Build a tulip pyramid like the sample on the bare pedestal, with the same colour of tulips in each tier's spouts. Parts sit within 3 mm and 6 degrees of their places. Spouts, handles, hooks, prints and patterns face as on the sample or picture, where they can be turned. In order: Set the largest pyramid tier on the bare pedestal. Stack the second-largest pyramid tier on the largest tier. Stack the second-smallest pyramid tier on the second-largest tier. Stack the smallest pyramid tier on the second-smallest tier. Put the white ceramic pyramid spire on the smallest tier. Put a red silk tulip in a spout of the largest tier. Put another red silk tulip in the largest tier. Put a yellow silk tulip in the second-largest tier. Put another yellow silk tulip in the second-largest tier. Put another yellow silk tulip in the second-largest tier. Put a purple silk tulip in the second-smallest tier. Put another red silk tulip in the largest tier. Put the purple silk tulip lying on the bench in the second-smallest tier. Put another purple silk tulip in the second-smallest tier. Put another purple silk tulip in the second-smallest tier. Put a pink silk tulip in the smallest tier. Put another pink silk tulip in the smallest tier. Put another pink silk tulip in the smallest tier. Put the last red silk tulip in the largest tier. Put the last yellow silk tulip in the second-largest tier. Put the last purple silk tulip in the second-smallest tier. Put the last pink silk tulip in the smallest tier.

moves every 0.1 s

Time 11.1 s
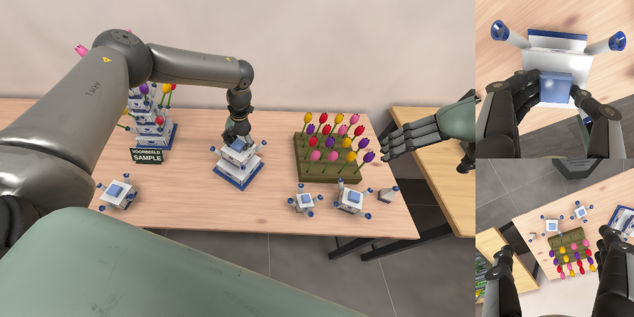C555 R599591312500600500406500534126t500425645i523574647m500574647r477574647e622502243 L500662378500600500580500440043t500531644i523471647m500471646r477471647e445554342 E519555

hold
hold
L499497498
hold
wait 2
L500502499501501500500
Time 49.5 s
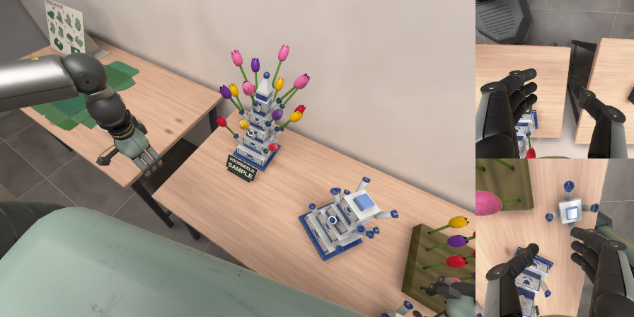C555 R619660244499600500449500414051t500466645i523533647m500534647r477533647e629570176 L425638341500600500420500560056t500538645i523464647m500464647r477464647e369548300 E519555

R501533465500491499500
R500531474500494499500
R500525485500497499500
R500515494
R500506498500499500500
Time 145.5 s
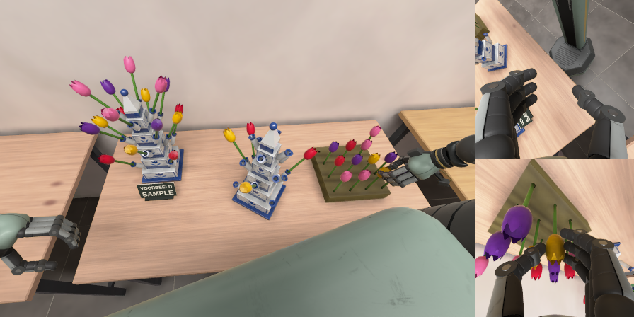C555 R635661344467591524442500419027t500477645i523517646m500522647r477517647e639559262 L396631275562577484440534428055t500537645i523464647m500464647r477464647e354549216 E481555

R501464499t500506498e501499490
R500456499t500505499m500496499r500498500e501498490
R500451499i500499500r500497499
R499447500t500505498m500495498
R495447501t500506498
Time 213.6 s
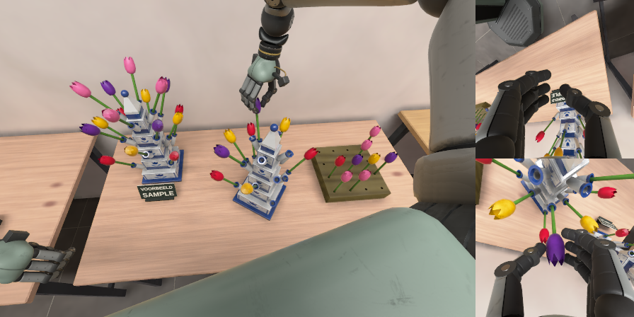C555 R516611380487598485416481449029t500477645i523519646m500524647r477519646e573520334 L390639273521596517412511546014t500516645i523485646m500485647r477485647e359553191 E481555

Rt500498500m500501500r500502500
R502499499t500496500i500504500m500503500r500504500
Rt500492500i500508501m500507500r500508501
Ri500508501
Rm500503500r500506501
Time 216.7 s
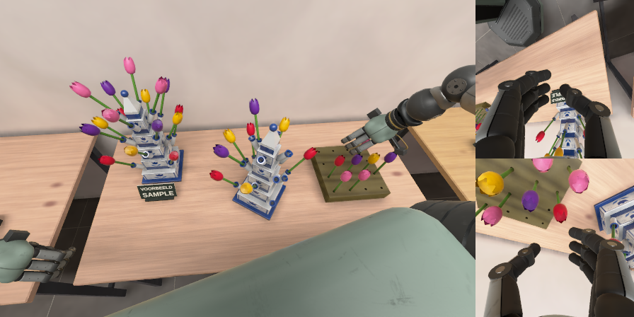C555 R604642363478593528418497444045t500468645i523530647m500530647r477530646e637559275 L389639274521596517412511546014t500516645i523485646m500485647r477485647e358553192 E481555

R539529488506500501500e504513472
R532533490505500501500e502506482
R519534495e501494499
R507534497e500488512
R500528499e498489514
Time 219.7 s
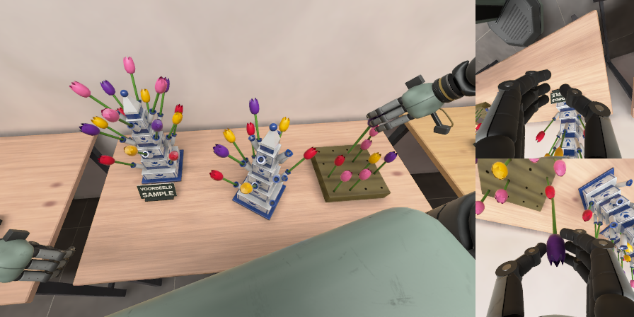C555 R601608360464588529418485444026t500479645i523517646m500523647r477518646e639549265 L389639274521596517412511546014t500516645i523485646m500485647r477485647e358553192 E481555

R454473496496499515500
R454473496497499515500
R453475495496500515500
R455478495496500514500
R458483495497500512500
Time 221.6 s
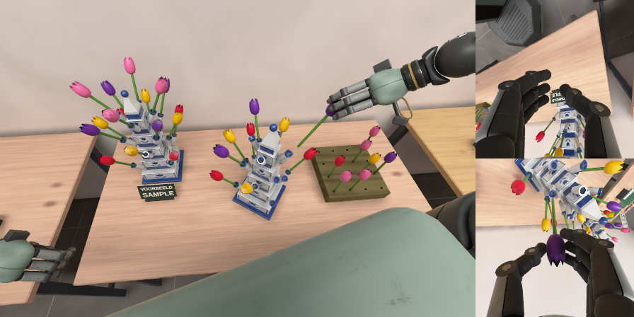C555 R567596357436574522429454447026t500479645i523517646m500523647r477518646e639549270 L389640274521596517412511546014t500516645i523485646m500485647r477485647e358553192 E481555

R499506498501500502500
R498512496501501504500
R497514495
R496512496501501502500
R496509497
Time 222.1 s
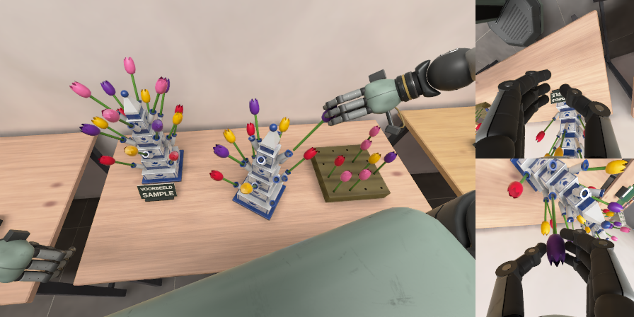C555 R566601356433571524430452447026t500479645i523517646m500523647r477518646e639549267 L389640274521596517412511546014t500516645i523485646m500485647r477485647e358553192 E481555

R496507498500500501500
R496506498e500505502
R496506498e500505502
R498503498e501501501
hold
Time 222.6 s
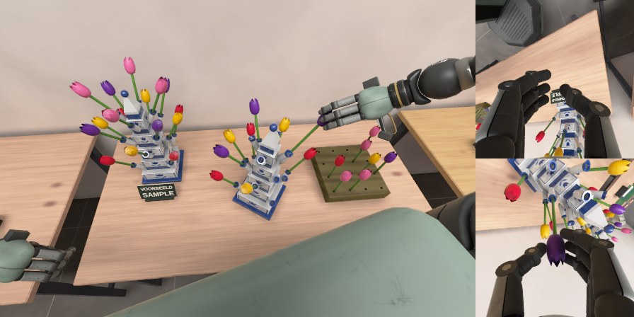C555 R564605356433570524430451447026t500479645i523517646m500523647r477518646e639550267 L389640274521596517412511546014t500516645i523485646m500485647r477485647e358553192 E481555

hold
hold
R497505498
R494511498
R492513497
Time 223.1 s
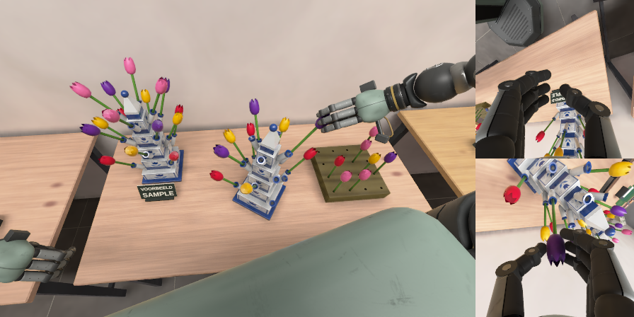C555 R563607355433570524430451447026t500479645i523517646m500523647r477518646e639550267 L389640274521596517412511546014t500516645i523485646m500485647r477485647e358553192 E481555

R493512497
R494510497
R496508498
R498504498
hold
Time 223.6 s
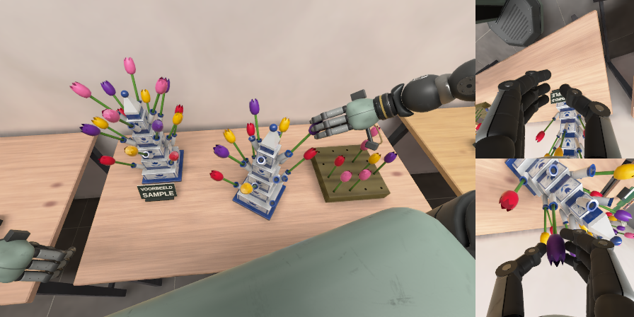C555 R560613355433570524430452447026t500479645i523517646m500523647r477518646e639550268 L390640274521596517412511546014t500516645i523485646m500485647r477485647e358553192 E481555

hold
hold
Rt500502500m500496499
Rt500499500m500499500
Ri500501500m500501500r500501500
Rm500501500
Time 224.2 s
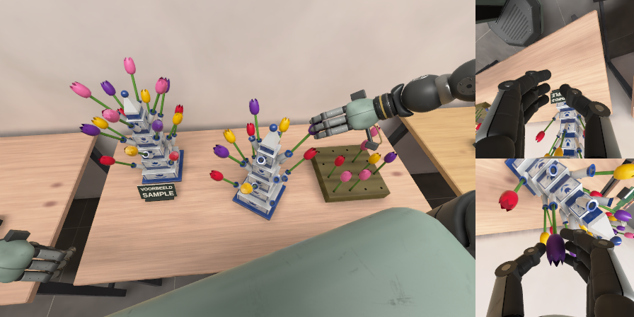C555 R560613355433570524430452447029t500477645i523517646m500524647r477518646e639550268 L389640274521596517412511546014t500516645i523485646m500485647r477485647e358553192 E481555

Rt500499500i500502500m500501500r500502500
Ri500502500m500501500r500502500
Rt500494499i500506500m500505499r500505500
Rt500491499i500510500m500507499r500509500
Rt500492500i500510501r500508501
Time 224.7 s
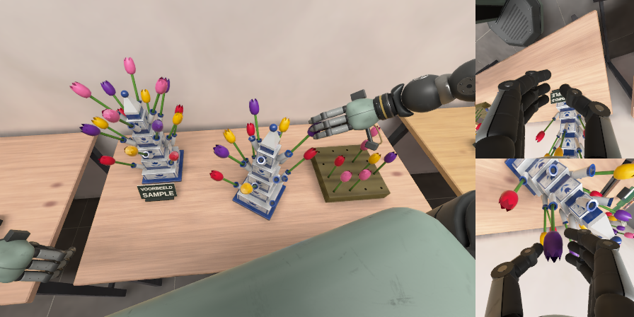C555 R560613355433570524430452447040t500471645i523525646m500529647r477525646e639550268 L389640274521596517412511546014t500516645i523485646m500485647r477485647e358553192 E481555

Rt500495500m500502500r500506501
hold
hold
hold
hold
R505491500500500499500
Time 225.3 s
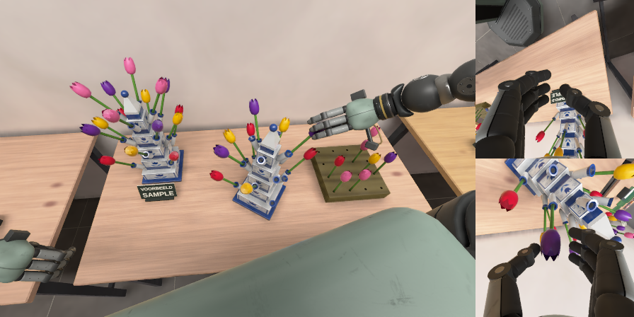C555 R560612355433570524430452447045t500468645i523529647m500530647r477529647e639550268 L389640274521596517412511546014t500516645i523485646m500485647r477485647e358553192 E481555

R510483501
R518480501501500498500
R526483500502499496500
R532503495503497492500
R534526489503495488500e501500492
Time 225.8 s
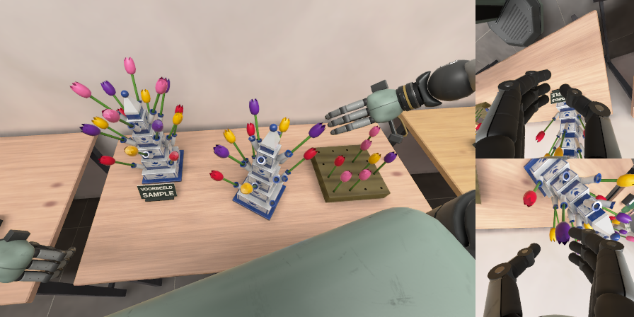C555 R573609354439575525428460443045t500468645i523529647m500530647r477529647e640549264 L390640274521596517412511546014t500516645i523485646m500485647r477485647e358553192 E481555

R533538487504495486500
R532541487505495485500
R531542487505496486500
R529542486504496486500
R529543486504496486500
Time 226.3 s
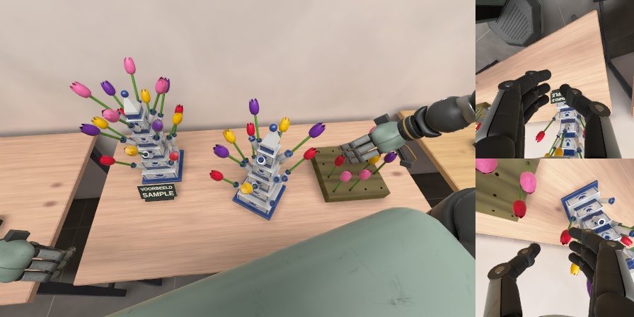C555 R590632347459587526426484435045t500468645i523529647m500530647r477529647e640547259 L389640274521596517412511546014t500516645i523485646m500485647r477485647e358553192 E481555

R528543488505496487500e500500495
R525545489504496489500e501501499
R521545490503497490500e500502505
R512542494502499494500e500503511
R504537497501500498500
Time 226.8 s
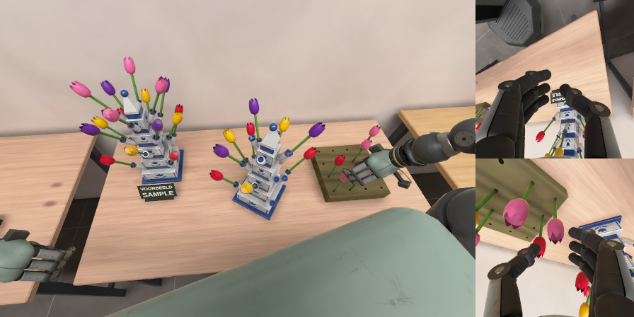C555 R601654343471591529428500430045t500468645i523529647m500530647r477529647e640548261 L389639274521596517412511546014t500516645i523485646m500485647r477485647e358553192 E481555

R501530498
R501522499
R500511499
hold
hold
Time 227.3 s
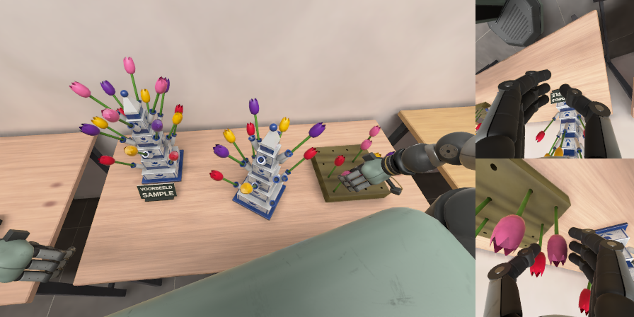C555 R601664343472591529428500430045t500468645i523529647m500530647r477529647e639549266 L389639274521596517412511546014t500516645i523485646m500485647r477485647e358553192 E481555

hold
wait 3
R499499500
hold
hold
hold
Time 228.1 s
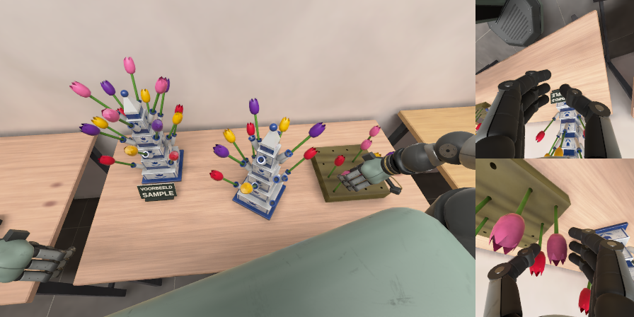C555 R601664343472591529428500430045t500468645i523529647m500530647r477529647e639549266 L389639274521596517412511546014t500516645i523485646m500485647r477485647e358553192 E481555

R500499497t500503500i500496500m500496500r500496500
R499499496t500507500i500493500m500493500r500493500
Rt500510500i500490500m500490500r500490500
Rt500511500i500489500m500489500r500489500
Rt500510500i500495500m500495500r500495500
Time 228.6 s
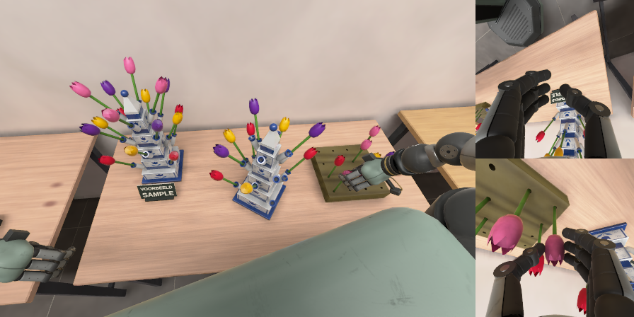C555 R601664342472591529428500430027t500477645i523519647m500522647r477518647e639549266 L389639274521596517412511546014t500516645i523485646m500485647r477485647e358553192 E481555

R500498499t500501500m500499500
R501491499t500502498i500500499m500496498r500499499
R501482499t500504498i500499499m500494498r500498499
R500472498
R500464498t500506499i500498500r500498500e502495480
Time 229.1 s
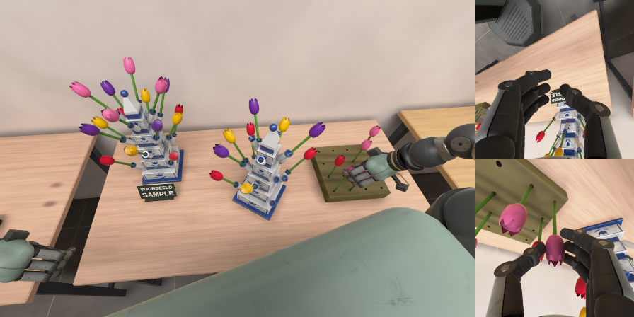C555 R601657342472591529428500430027t500477645i523517646m500521647r477517646e639547261 L389639274521596517412511546014t500516645i523485646m500485647r477485647e358553192 E481555

R501456499m500494499e500497480
R501450500e500495481
R500448499r500498499e500494483
R499447500e499496488
R495448504500499500500e500498496
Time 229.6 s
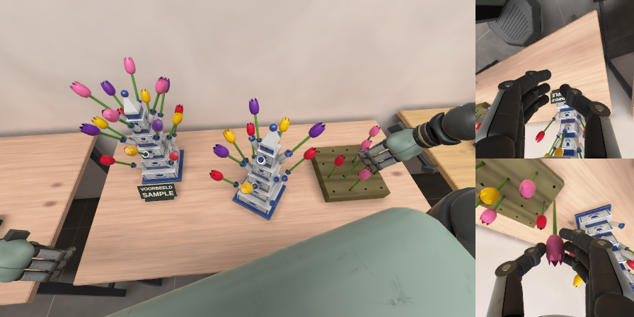C555 R601628343472591530428500430025t500478645i523516646m500521647r477517646e640545251 L389640274521596517412511546014t500516645i523485646m500485647r477485647e358553192 E481555

R491450509501499501500e499499505
R483455516502499502500e500501514
R476462523502500502500e501504525
R470471530503499502500t500504499r500499500
R467479532503499503500t500503499i500501500m500495498
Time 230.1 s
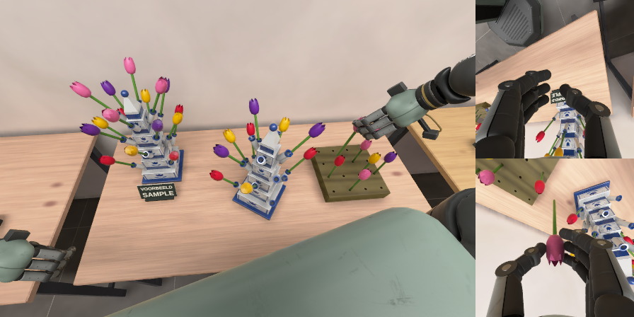C555 R589607355469589533429501429025t500478645i523516646m500521647r477517646e640546261 L389640274521596517412511546014t500516645i523485646m500485647r477485647e358553192 E481555

R463482532503499502500
R461482529503499501500
R458478524502499499500
R460477518500500497500
R471482510500500497500
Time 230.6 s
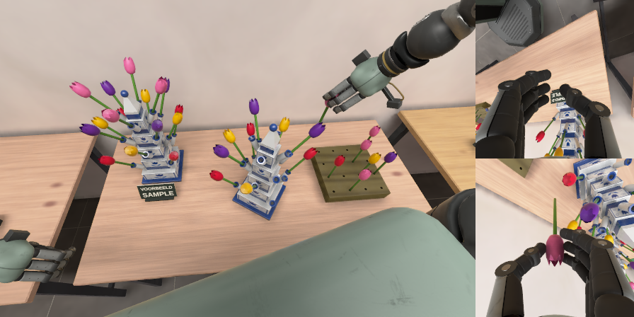C555 R567596369469589535430504428025t500478645i523517646m500521647r477516646e634547285 L390640274521596517412511546014t500516645i523485646m500485647r477485647e358553192 E481555

R485489503500500497500
R492493499
R492494498499500499500
R492494499499500499500e493495513 Le499500502
R490494501499499498500
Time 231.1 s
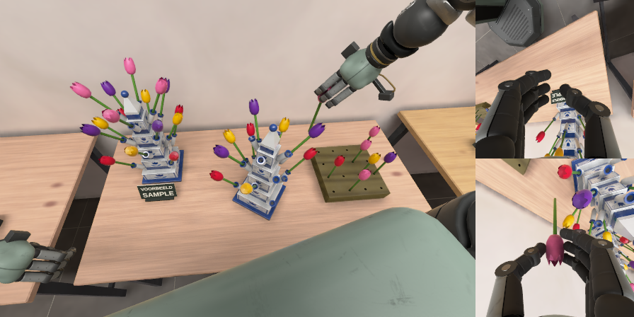C555 R563593369472590534430505429025t500478645i523517646m500521647r477516646e631547294 L390640273521596517412511546014t500516645i523485646m500485647r477485647e358553192 E481555

R490493501499499498500
R492494499499500498500
R493492500
R492492499499500498500e493486509
R485489498498500496500e487469513
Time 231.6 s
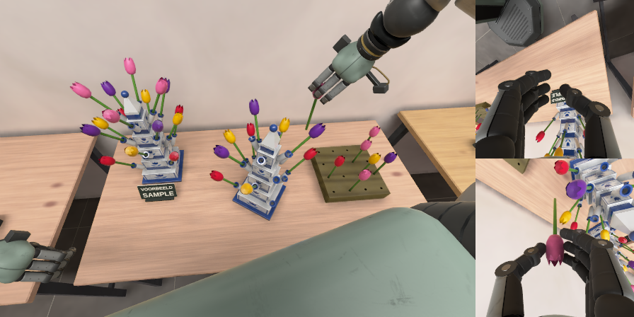C555 R557590370476592532431506428025t500478645i523517646m500521647r477516646e627542299 L390640273521596517412511546014t500516645i523485646m500485647r477485647e358553192 E481555

R476481498497500494500e479456519
R470477497496500492500e471448523
R463477497496500491500e461444524
R456479496494499490500e450440523
R451481496493499490500e437437520
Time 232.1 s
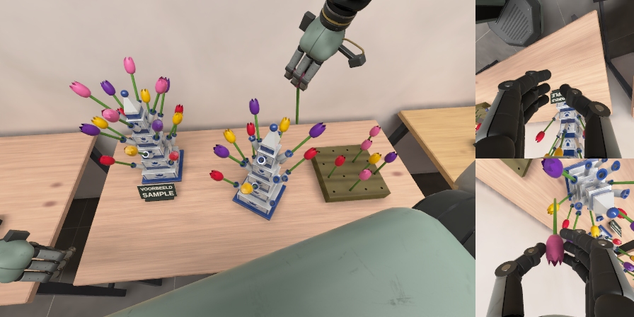C555 R538578369491597523433511427025t500478645i523517646m500521647r477516646e610514311 L390639273521596517412511546014t500516645i523485646m500485647r477485647e358554191 E481555

R449485496493499490500e429441514
R448490497493499491500e426455513 Le499496502
R447494497493499492500e424467511
R447498497493499493500e423478509
R447500497493499493500e422488507
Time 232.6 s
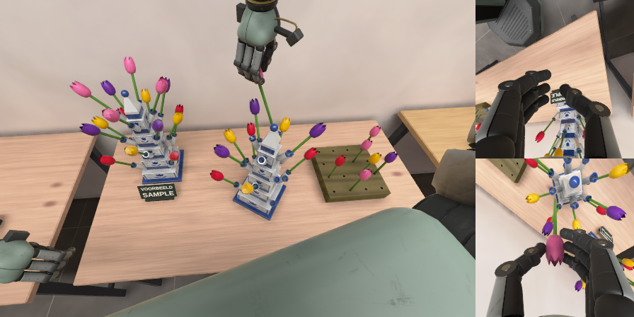C555 R510575368507599510435512425025t500478645i523517646m500521647r477516646e570491317 L390640273521596517412511546014t500516645i523485646m500485647r477485647e358553191 E481555

R451503497493499493500e424494502
R455505496493499493500e428501499
R466508495495499495500e445507500
R482511495497499497500
R495508497
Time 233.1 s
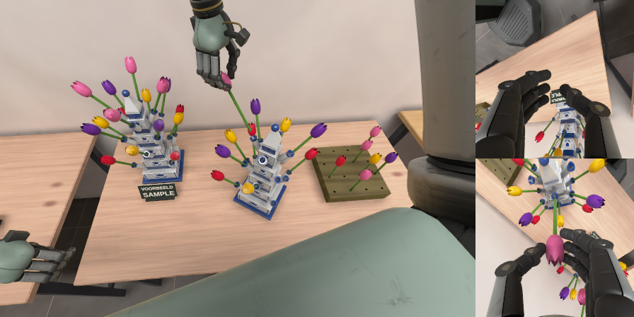C555 R492579366517599500438511422025t500478645i523517646m500521647r477516646e539492318 L390640273521596517412512546014t500516645i523485646m500485647r477485647e359553191 E481555

R501503498
hold
hold
hold
hold
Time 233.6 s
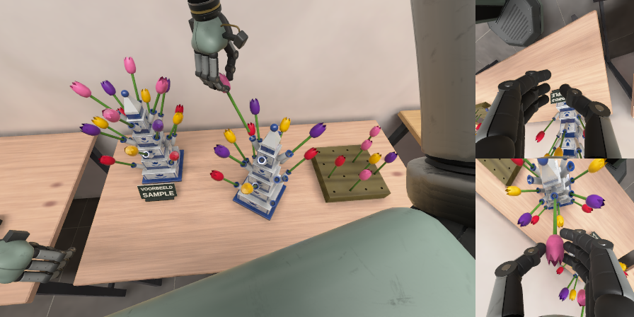C555 R491579366516599500438511422025t500478645i523517646m500521647r477516646e537493318 L390640273521596517412511546014t500516645i523485646m500485647r477485647e359553191 E481555

hold
R504500499
Rm500496500
hold
hold
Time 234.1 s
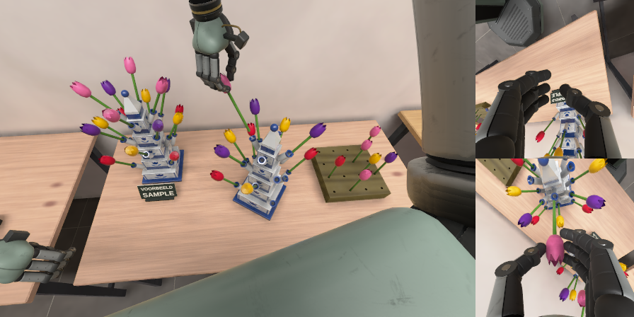C555 R491579366516599500438511422026t500478645i523517646m500521648r477516646e538492319 L390640273521596517412511546014t500516645i523485646m500485647r477485647e359553191 E481555

R501499499
R502500498
R505504495
R507507493501500501500
R507507494
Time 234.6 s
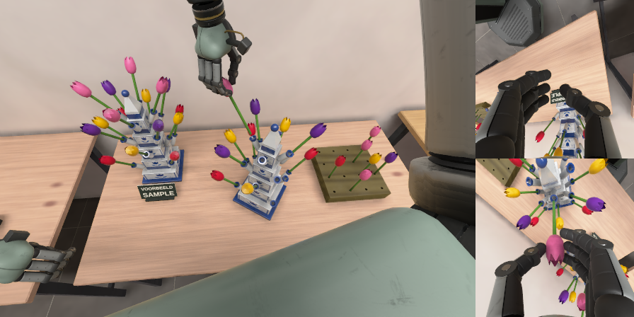C555 R493582364516599501438511422026t500478645i523517646m500521648r477516646e541493319 L390640273521596517412512546014t500516645i523485646m500485647r477485647e359553191 E481555

R506506496
R505506496
R504506497
R504506497
R505505497
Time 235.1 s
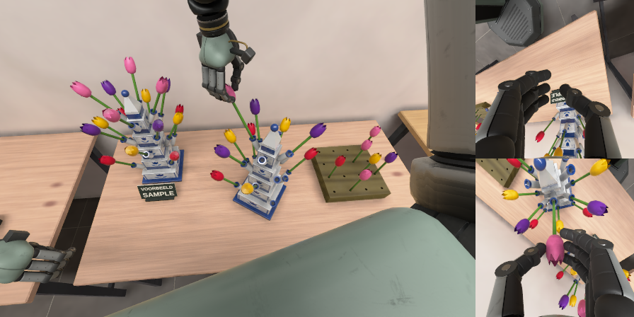C555 R494585363516599501438511422026t500478645i523517646m500521648r477516646e544494321 L390640273521596517412512546014t500516645i523485646m500485647r477485647e359553191 E481555

hold
hold
hold
hold
R504505498
R507511496501499500500
